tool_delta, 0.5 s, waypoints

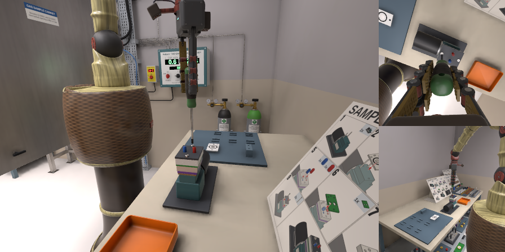R 3 34 487, 0 100 1, 19 1 -98, 30. Camera 336, -1 28 96, 100 3 0

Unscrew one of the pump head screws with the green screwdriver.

R500499500500500633470
